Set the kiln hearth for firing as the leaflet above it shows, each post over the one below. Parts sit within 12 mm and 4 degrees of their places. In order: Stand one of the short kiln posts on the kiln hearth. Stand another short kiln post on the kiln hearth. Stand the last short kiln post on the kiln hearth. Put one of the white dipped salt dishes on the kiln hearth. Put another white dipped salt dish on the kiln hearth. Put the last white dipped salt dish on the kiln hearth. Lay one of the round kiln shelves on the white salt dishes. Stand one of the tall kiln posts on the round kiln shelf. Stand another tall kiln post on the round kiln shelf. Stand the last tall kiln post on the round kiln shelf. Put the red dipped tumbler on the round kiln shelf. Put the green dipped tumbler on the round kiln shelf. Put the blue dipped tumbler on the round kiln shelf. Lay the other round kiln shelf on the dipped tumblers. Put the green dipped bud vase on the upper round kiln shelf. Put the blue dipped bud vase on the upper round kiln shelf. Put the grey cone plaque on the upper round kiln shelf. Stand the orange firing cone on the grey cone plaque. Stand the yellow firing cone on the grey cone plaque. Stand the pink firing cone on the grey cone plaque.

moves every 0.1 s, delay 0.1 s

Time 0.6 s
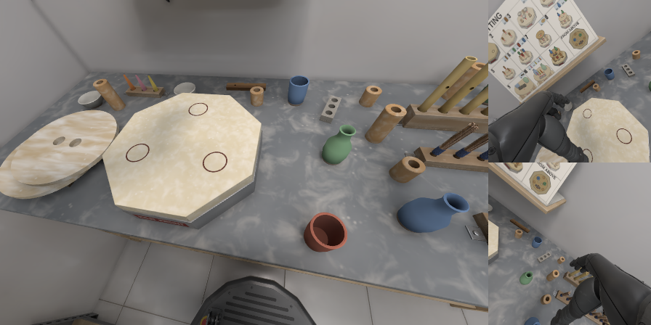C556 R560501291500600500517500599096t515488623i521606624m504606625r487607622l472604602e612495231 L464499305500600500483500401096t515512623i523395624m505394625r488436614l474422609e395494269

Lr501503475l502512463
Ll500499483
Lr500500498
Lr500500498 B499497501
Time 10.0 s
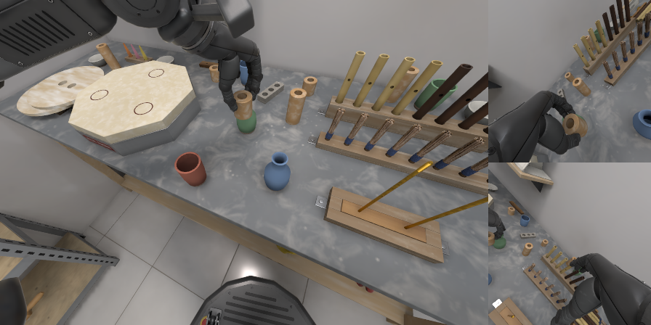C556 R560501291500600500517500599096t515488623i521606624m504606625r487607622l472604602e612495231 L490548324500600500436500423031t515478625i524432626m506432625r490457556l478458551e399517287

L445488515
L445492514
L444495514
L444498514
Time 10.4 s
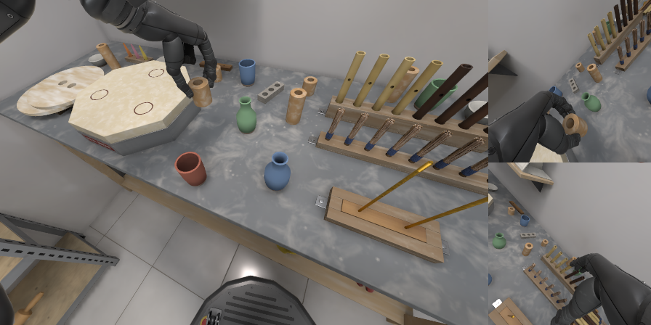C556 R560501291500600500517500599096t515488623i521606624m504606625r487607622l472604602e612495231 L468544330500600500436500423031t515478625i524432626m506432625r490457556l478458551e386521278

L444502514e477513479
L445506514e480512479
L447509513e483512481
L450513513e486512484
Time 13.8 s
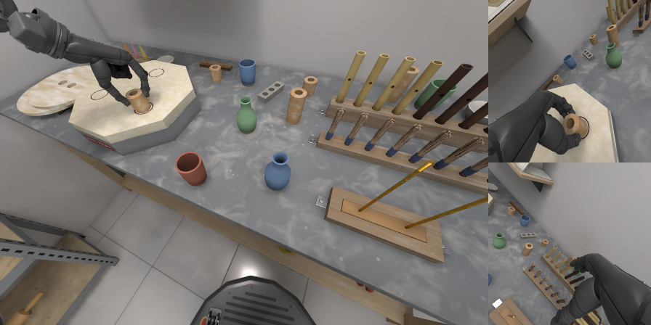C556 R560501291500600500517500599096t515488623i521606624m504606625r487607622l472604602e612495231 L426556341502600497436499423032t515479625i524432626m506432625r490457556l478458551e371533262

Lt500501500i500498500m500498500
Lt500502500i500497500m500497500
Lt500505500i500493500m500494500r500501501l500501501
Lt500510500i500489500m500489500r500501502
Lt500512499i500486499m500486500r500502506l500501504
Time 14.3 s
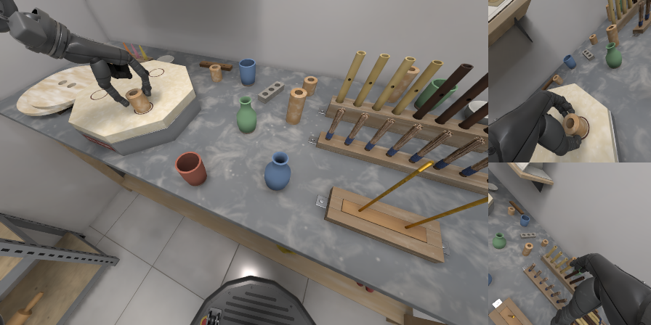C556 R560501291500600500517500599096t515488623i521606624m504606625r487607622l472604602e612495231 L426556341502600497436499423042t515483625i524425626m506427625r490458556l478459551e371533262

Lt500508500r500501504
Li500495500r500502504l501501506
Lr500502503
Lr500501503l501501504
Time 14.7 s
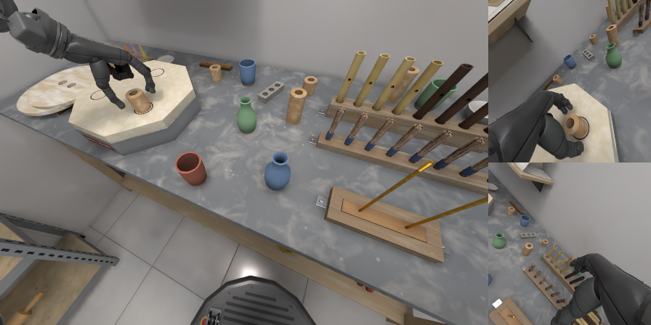C556 R560501291500600500517500599096t515488623i521606624m504606625r487607622l472604602e612495231 L426556341502600497436499423064t515493625i524413625m506414625r490460562l478460556e371533262

Ll500500502
L501497499r500500502
L501489499r500500502l500500501
L502480499
L510474501501500499500r500499501
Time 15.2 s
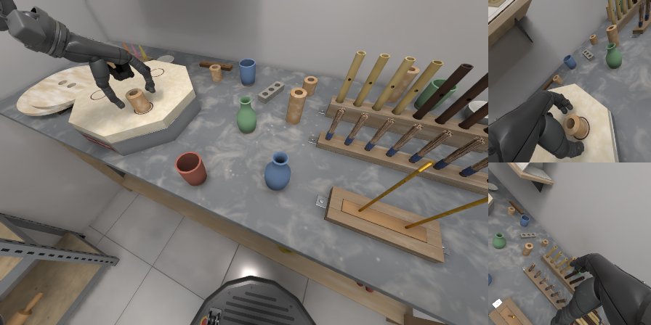C556 R560501291500600500517500599096t515488623i521606624m504606625r487607622l472604602e612495231 L426555341502600497436499423064t515493625i524414626m506414625r490461565l478461559e371533263

L520473505502500499500
L536478509503500499500e516486520
L548486512503499499500e521486524
L554495513503499499500e523488525
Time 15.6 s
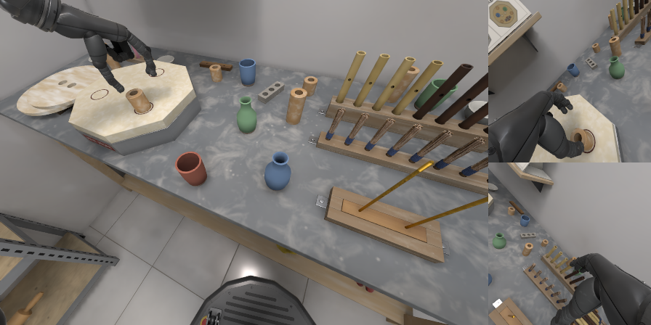C556 R560501291500600500517500599096t515488623i521606624m504606625r487607622l472604602e612495231 L434545343504600499436502423064t515493625i524414626m506414625r490460566l479461560e375529268

L554500514503500499500
L554504514503500498500
L554505514
L554507514503500498500e531495525
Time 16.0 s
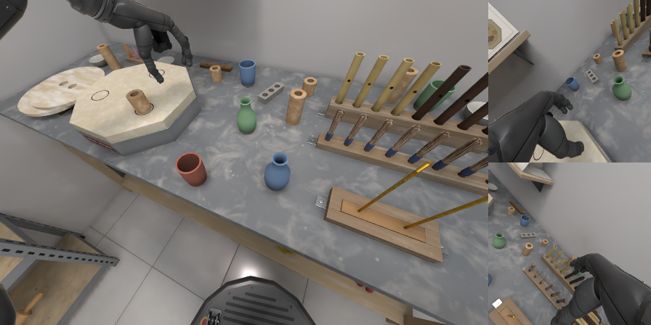C556 R560501291500600500517500599096t515488623i521606624m504606625r487607622l472604602e612496231 L452545349505600502437505423064t515493625i524414626m506414625r490460566l479461560e385525279

L554507514e534493524
L553509513503500499500
L553510513503500499500
L553511514503500498500
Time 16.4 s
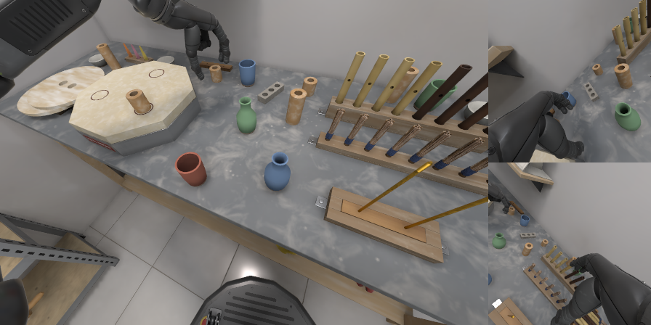C556 R560501291500600500517500599096t515488623i521606624m504606625r487607622l472604602e612495231 L474548355507600505437508423064t515493625i524414626m506414625r490460566l479461560e398523288

L552511514503499498500
L553511514e544500517
L553511513503500499500e546499515
L553510514503500498500
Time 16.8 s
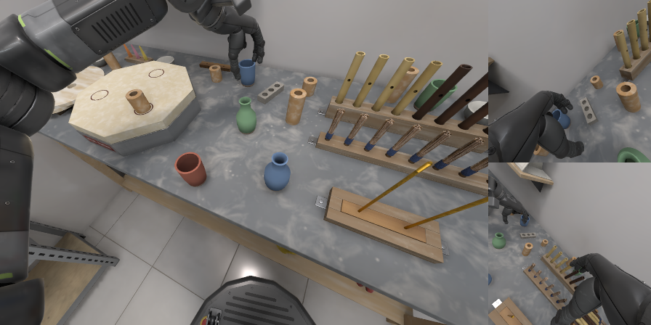C556 R560501291500600500517500599096t515488623i521606624m504606625r487607622l472604602e612495231 L498554362509599508437512423064t515493625i524414626m506414625r490460566l479461560e414523296

L552511513503500498500
L552511513503500498500
L552510513503500498500
L550509513503499498500
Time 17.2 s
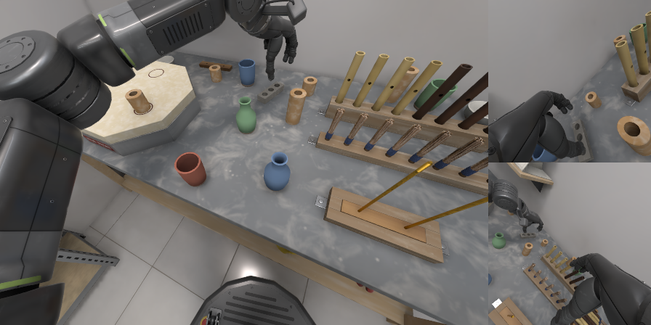C556 R560501291500600500517500599096t515488623i521606624m504606625r487607622l472604602e612495231 L519558368510599511437515424064t515493625i524414626m506414625r490460566l479461560e433525301

L546508512503499498500e554507498
L537506509503500499500
L526503507503500499500
L514500503
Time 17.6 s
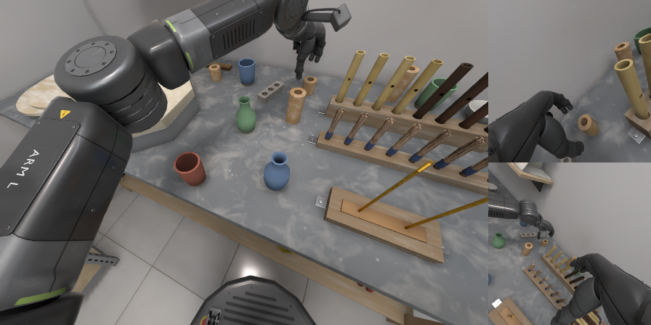C556 R560501291500600500517500599096t515488623i521606624m504606625r487607622l472604602e612495231 L536562373512598514438518424064t515493625i524414626m506414625r490460566l479461560e454528301

hold
L499498499501500499500
hold
hold
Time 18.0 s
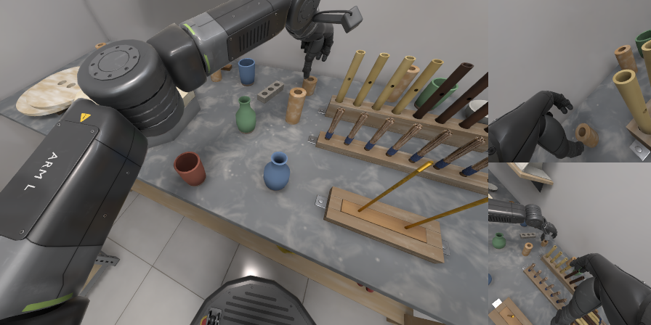C556 R560500290500600500517500599096t515488623i521606624m504606625r487607622l472604602e612495231 L542562375513598516438521424064t515493625i524414626m506414625r490460566l479461560e459528300

L498506499t500496500i500504500m500505500
L497514498
L496520498m500505500
L497521498t500496500i500504500m500505500
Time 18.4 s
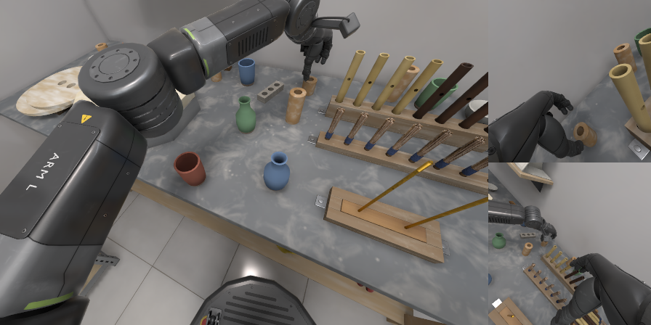C556 R560501291500600500517500599096t515488623i521606624m504606625r487607622l472604602e612495231 L542565375513598516438521424058t515490625i524417626m506418625r490460566l479461560e457530301

L498520499i500504500m500505500
L499518498t500496500i500505500m500505500
L499511499t500496500i500506500m500505500
Lt500496500i500506500m500505500
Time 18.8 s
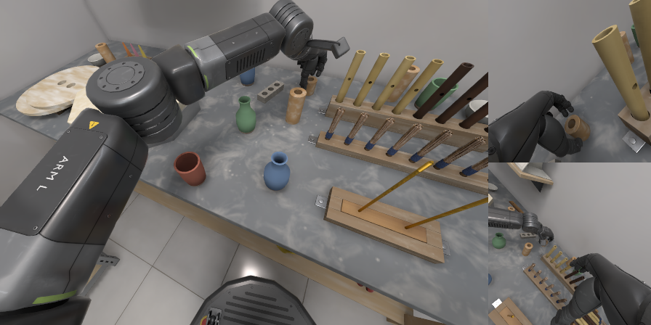C556 R560501291500600500517500599096t515488623i521606624m504606625r487607622l472604602e612495231 L541573374513598516438521424049t515486625i524421626m506424625r490460566l479461560e456534301

Lt500496500i500506500m500505500
Lt500495500i500507500m500505500
Lt500495500i500507500m500505500
Lt500495500i500507500m500505500
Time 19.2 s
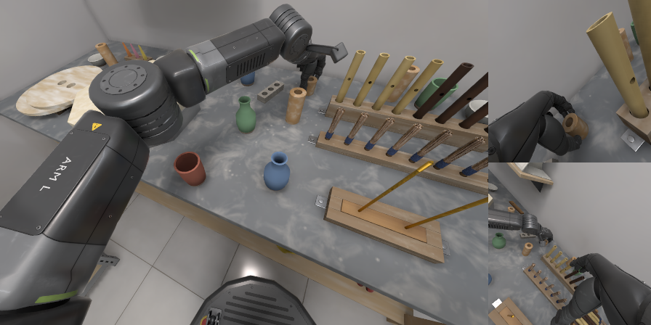C556 R560501290500600500517500599096t515488623i521606624m504606625r487607622l472604602e612495231 L541575374513598516438521424037t515482625i524429626m506430625r490460566l479461560e456535301

Lt500497499i500503499m500501499
Lt501491498i499504498m500502498r500500498l500500499
Lt501485497i499506498m500504498r500500497l501500497
Lt501484497i499507498m500506498
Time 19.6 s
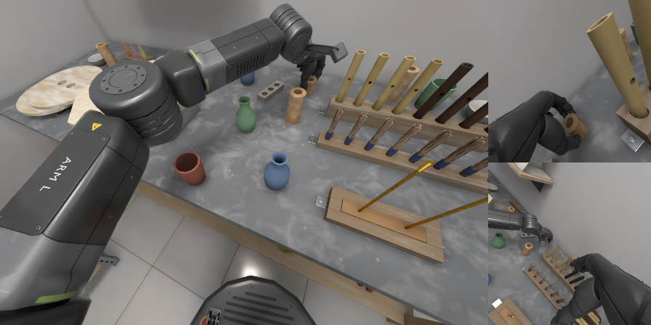C556 R560501291500600500517500599096t515488623i521606624m504606625r487607622l472604602e612495231 L541575374513598516438521424034t515480624i524432626m506431625r490460566l479461560e456535301

Li499508498r500500497
L497498498i499509498r500500497l501500497
hold
L497498499r500500497
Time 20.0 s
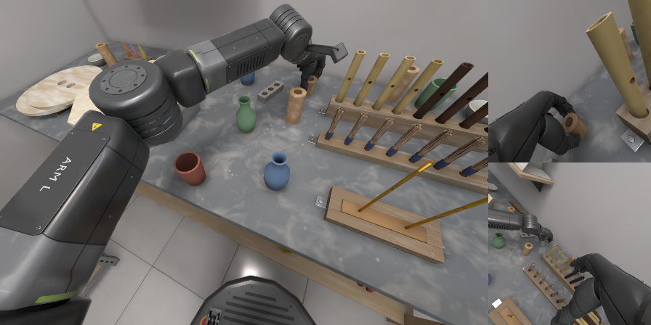C556 R560501290500600500517500599096t515488623i521606624m504606625r487607622l472604602e612495231 L541575374513598516438521424032t515479624i524432625m506432624r490460562l479461556e456535301

Lr500500497l500500498
hold
hold
L496488499t502485497i498508498r499499498l500499498
L490478499e495488500
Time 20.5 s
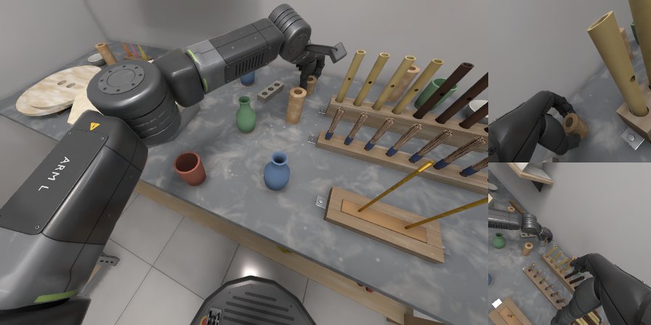C556 R560501290500600500517500599096t515488623i521606624m504606625r487607622l472604602e612495231 L541575374513598516438521424032t515479624i524432625m506432624r491460558l479461553e455535301

L476470501500500500500
L462470502
L450472504499500500500r500498499l500499499
L445476504
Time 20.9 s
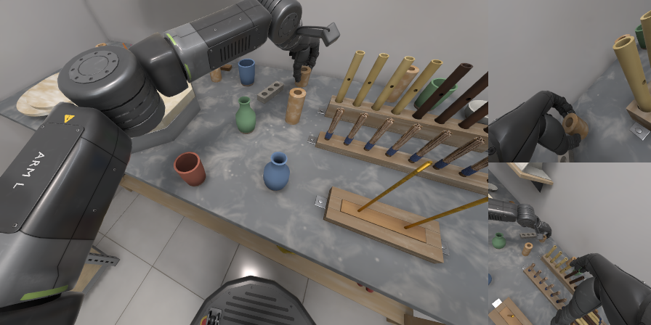C556 R560501291500600500517500599096t515488623i521606624m504606625r487607622l472604602e611495231 L533565375513598516438521424032t515479624i524432625m506432624r490459557l479460552e447530302

L442479504e456493498
L442481504e458493496
L443483504e461496494
L442486504499500501500e463500493
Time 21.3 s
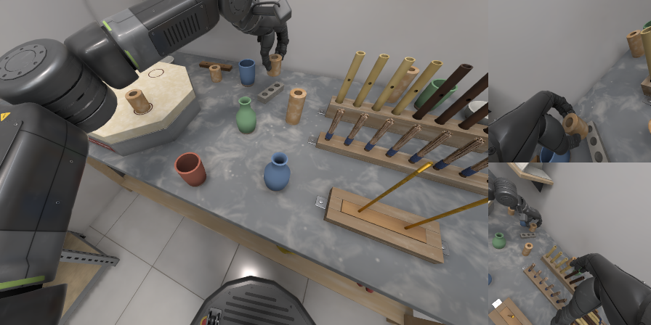C556 R560501291500600500517500599096t515488623i521606624m504606625r487607622l472604602e612495230 L511557377513598516438521424032t515479624i524432625m506432624r490458556l478459551e429526301

L441486504e464501491
L441489504e467503491
L441489504e469503490
L441491504e471504489
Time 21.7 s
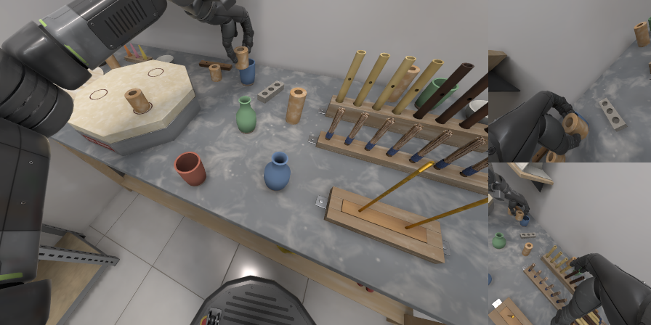C556 R560501291500600500517500599096t515488623i521606624m504606625r487607622l472604602e612495230 L487552379512598515438520424032t515479624i524432625m506432624r490458556l478459551e414526297

L441493505e475506491
L441493505499500500500e478505490
L440495504e480504491
L441495504e482503490
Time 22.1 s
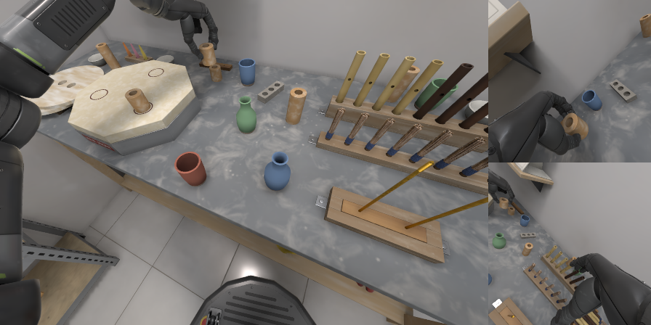C556 R560501291500600500517500599096t515488623i521606624m504606625r487607622l472604602e612495231 L464550381512598515438519424032t515479624i524432625m506432624r490458556l478459551e402528292

L441498504500500501500e486504493
L441499505e489504494
L444502504e491503495
L447505503499500501500
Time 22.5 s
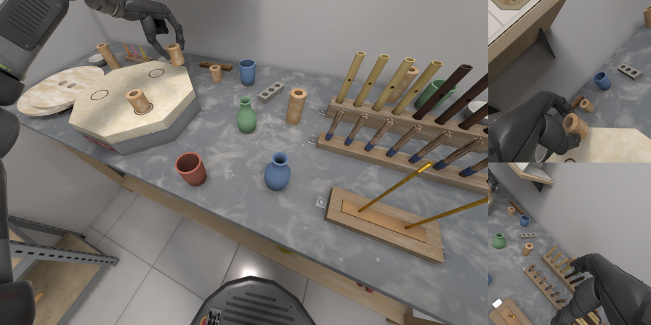C556 R560501291500600500517500599096t515488623i521606624m504606625r487607622l472604602e612495231 L443549382512598514438519424032t515479624i524432625m506432624r490458556l478459551e395530288

L457507502
L470506501
L485505500
hold
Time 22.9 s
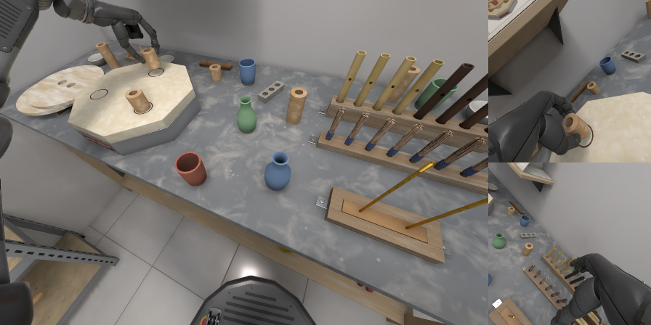C556 R560501291500600500517500599096t515488623i521606624m504606625r487607622l472604602e612495231 L422552383511598513438518424032t515479624i524432625m506432624r490458556l478459551e393531287

hold
hold
hold
hold
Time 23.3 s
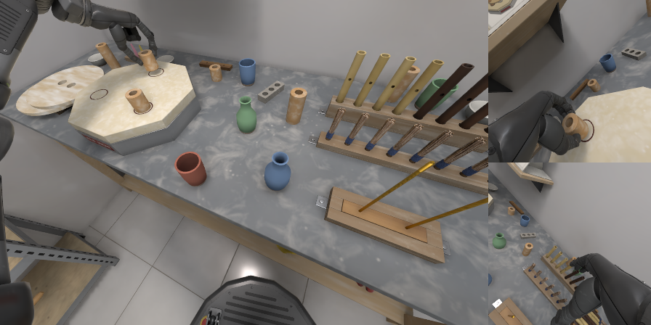C556 R560501291500600500517500599096t515488623i521606624m504606625r487607622l472604602e612495231 L421553384511598513438517424032t515479624i524432625m506432624r490458556l478459551e393531287

L502497499
L503497499
hold
hold
hold
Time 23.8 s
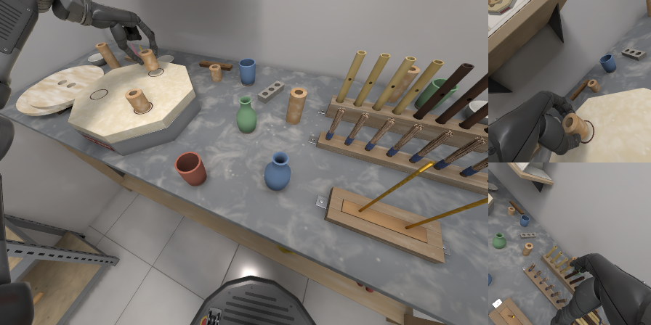C556 R560501291500600500517500599096t515488623i521606624m504606625r487607622l472604602e612495231 L421552384511598513438517424032t515479624i524432625m506432624r490458556l478459551e393531287

L502502498t500485497m500505499r500499500
L503506497
L502509497
L501508498
L500505499
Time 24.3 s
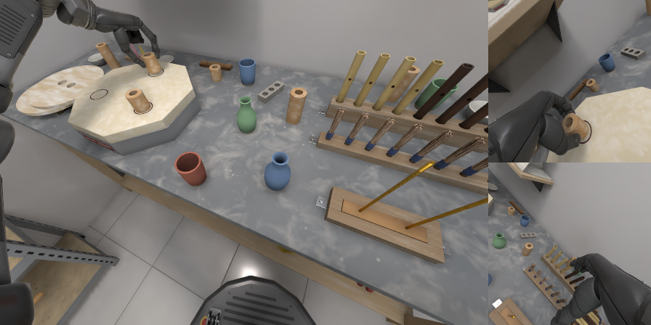C556 R560501291500600500517500599096t515488623i521606624m504606625r487607622l472604602e612495231 L422555383511598513438517424032t514479624i524432625m506432625r490457556l478459551e392533286

hold
hold
Lt501492498i500504499m500503499
Lt501500500i500501500m500501500
Lt500501500i500499500m500499500
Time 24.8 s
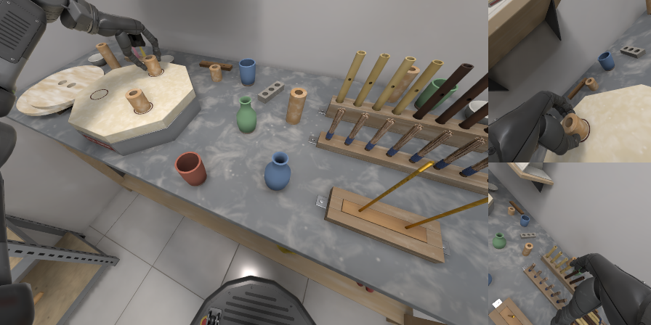C556 R560501291500600500517500599096t515488623i521606624m504606625r487607622l472604602e612495231 L422556384511598513438518424032t514479624i524432625m506432625r490457556l478459551e392534286

Lt500501500i500498500m500498500
Lt500501500i500497500m500497500
Lt500502500i500497500m500497500
Lt500507500i500491500m500490500r500502503l500500502
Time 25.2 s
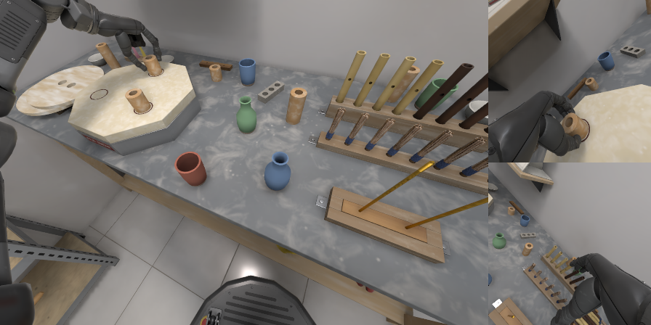C556 R560501291500600500517500599096t515488623i521606624m504606625r487607622l472604602e612495231 L422556384511598513438517424037t515481624i524429625m506430625r490457556l478459551e392534286

Lt500512500i500486500m500486500r500503504l500501503
Lt500509500m500487500r500502506l501502506
Li500493500r500500504l500501504
Lr500500503l500500503
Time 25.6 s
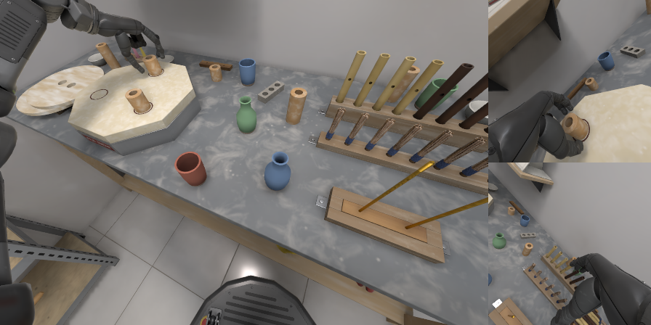C556 R560501291500600500517500599096t515488623i521606624m504606625r487607622l472604602e612495231 L422556383511598513438517424061t515492624i524416625m506416625r490460561l479460555e392534286

Lr500500502l500500502
Lr500500502
Lr500500502l500500502
L501493498r500500502
L501484499l501500501
L502474500500498500500
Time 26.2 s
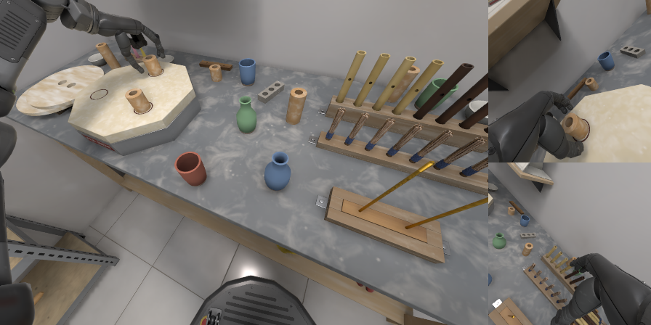C556 R560501291500600500517500599096t515488623i521606624m504606625r487607622l472604602e612495231 L422556383511598513438517424063t515492624i524415626m506414625r490459565l478460559e392533286

L505467501500495500500
L518470505501491500500
L535482511501486500500e514486505
L548498516501484500500
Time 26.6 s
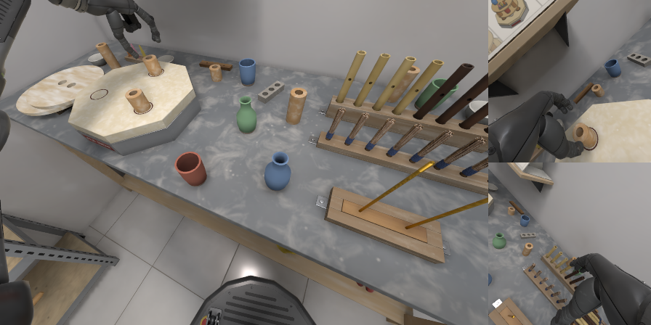C556 R560501291500600500517500599096t515488623i521606624m504606625r487607622l472604602e612495231 L424545385511598514443518420063t514492624i524415626m506414625r490459566l479460559e395528288

L552511518501484500500
L552522518501485499500
L549527517502486499500
L546527516502487499500
